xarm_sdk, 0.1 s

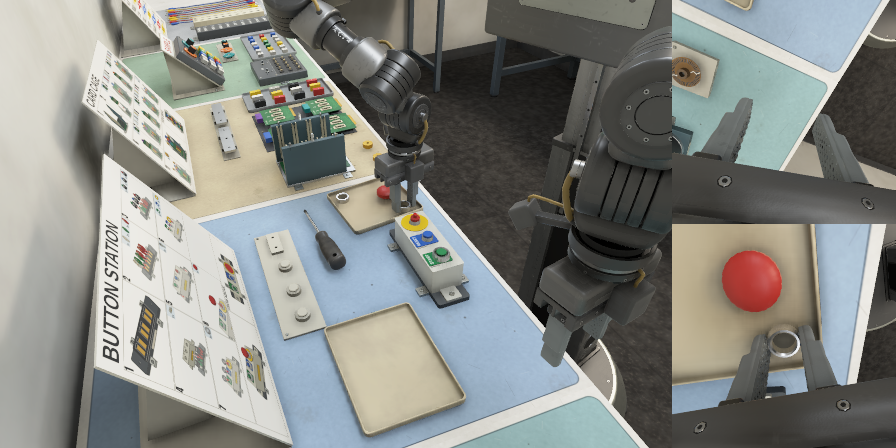R 322 -175 18, 0 0 -100, -99 12 0, 28. L 486 292 171, 0 0 -100, -100 10 0, 56. Base. Camera 862 434 617, -41 -67 -62, -82 57 -8
right.set_servo_cartesian([322.3, -174.6, 17.7, 179.8, 0.0, -96.8])
right.set_gripper_position(214)
left.set_servo_cartesian([486.0, 292.3, 171.4, 179.9, -0.1, -95.5])
left.set_gripper_position(436)
base.move(0.0, 0.0, 0.0)

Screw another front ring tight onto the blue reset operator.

right.set_servo_cartesian([322.5, -174.7, 21.3, 179.8, 0.1, -96.8])
right.set_gripper_position(158)
left.set_servo_cartesian([486.3, 292.4, 171.2, 179.9, -0.1, -95.5])
base.move(0.1, 0.0, 0.0)
